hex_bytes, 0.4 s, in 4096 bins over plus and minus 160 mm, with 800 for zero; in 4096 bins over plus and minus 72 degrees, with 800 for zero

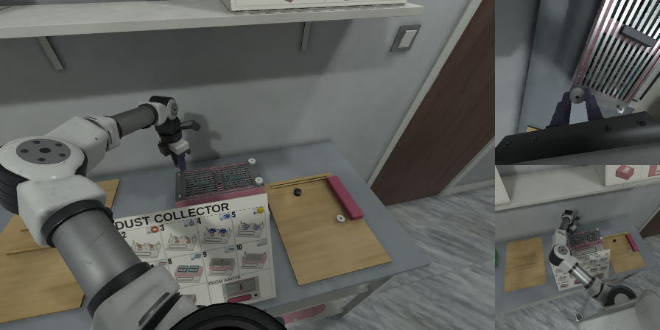R -238 541 558, 0 100 0, 73 0 -68, 25. Base. Camera 673, 0 70 72, 100 0 0

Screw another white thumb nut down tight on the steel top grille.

78D8088A0800800800DCC800800800
